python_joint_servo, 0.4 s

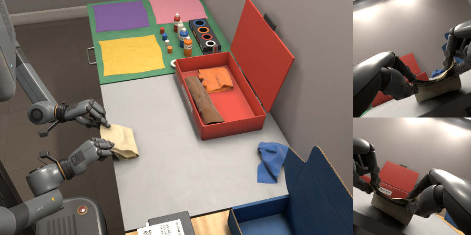R joints -14 41 -63 88 -120 -63 157, 315 -73 63, 77 34 -54, 57 -2 82, 0, tips 16 37 124, 24 52 125, 6 45 63, -14 43 56. L joints -12 37 -63 87 -122 -58 157, 317 29 63, 74 -41 -54, -58 3 -81, 0, tips 15 -38 124, 24 -52 125, 6 -45 64, -14 -43 57. Torso joints 791. Base. Camera 300 -844 971, 20 67 -72, 96 -28 1
right.servo_j([-0.238, 0.719, -1.098, 1.539, -2.086, -1.099, 2.747])
right.gripper.move(0.000)
right.move_thumb(0.016, 0.037, 0.124)
right.move_index(0.024, 0.052, 0.125)
right.move_middle(0.006, 0.045, 0.063)
right.move_ring(-0.014, 0.043, 0.056)
left.servo_j([-0.206, 0.654, -1.108, 1.524, -2.135, -1.015, 2.742])
left.gripper.move(0.000)
left.move_thumb(0.015, -0.038, 0.124)
left.move_index(0.024, -0.052, 0.125)
left.move_middle(0.006, -0.045, 0.064)
left.move_ring(-0.014, -0.043, 0.057)
torso.move(0.791)
base.move(0.000, 0.000, 0.000)

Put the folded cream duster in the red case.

right.servo_j([-0.258, 0.794, -1.028, 1.784, -1.910, -0.914, 2.585])
right.move_thumb(0.018, 0.051, 0.120)
right.move_index(0.023, 0.038, 0.120)
right.move_middle(0.006, 0.045, 0.064)
right.move_ring(-0.013, 0.042, 0.057)
left.servo_j([-0.227, 0.752, -1.027, 1.769, -1.955, -0.821, 2.602])
left.move_thumb(0.018, -0.051, 0.120)
left.move_index(0.023, -0.038, 0.120)
